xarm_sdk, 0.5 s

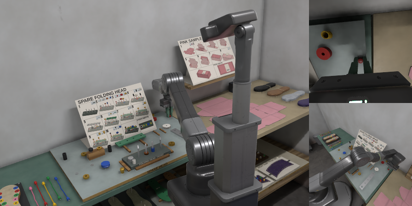R 788 -176 832, 0 0 -100, 19 -98 0, 15. Base. Camera -876 551 1699, 86 -33 -39, -38 -92 -7
arm.set_servo_cartesian([788.2, -176.4, 832.1, -179.8, 0.1, 10.9])
arm.set_gripper_position(113)
base.move(0.0, 0.0, 0.0)

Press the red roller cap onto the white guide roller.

arm.set_servo_cartesian([721.0, -116.3, 877.0, -179.8, 0.1, 10.9])
arm.set_gripper_position(0)
base.move(0.2, -0.1, 0.0)
